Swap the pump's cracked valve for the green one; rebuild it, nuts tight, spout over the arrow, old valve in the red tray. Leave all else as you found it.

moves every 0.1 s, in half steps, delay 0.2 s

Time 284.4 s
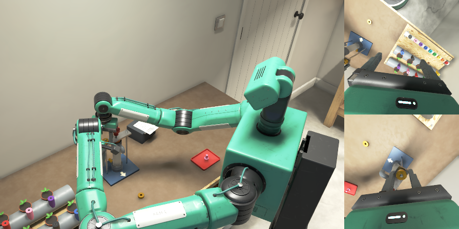C537 R450781561500600499401500511040e537758574 L450752483500600500459501409110e472710394

R498486468500464500500
R506514450500438500500
R511534437500414500500
R528550437500400500500
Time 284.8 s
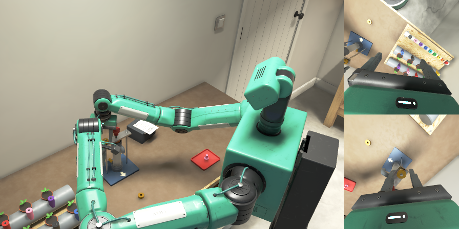C537 R449777557500600500400500494044e536756573 L450752483500600500459501409110e472710393

R547556446500398500500e525530518
R559560455500398500500e532522543
R563562459499396498500e531516546
R565564459499396498500e531522535
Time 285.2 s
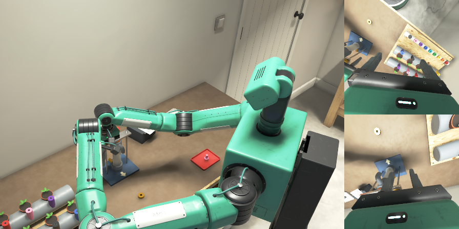C537 R456788544499600501429500430044e541762577 L450752483500600500459501409110e472710394

R564564457499396498500e532524526
R563562457499396498500
R563562459499396498500
R566560467497396499500
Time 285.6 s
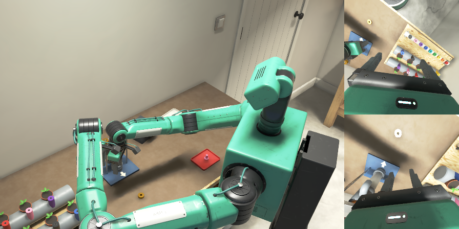C537 R469802535499600501497501400044e548767583 L450752483500600500459501409110e472710394

R568556481498398501500
R569548494500404500500
R562536505499416498500
R549524510499436498500
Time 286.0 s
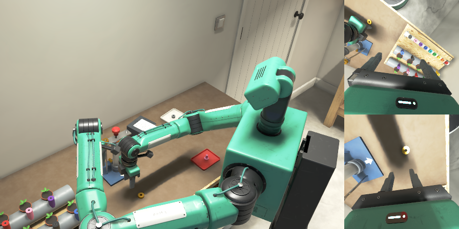C537 R484816529498600500573502431044e555769590 L450752483500600500459501409110e472710394

R535516512500456500500
R520508507500478500500
R510502503
hold
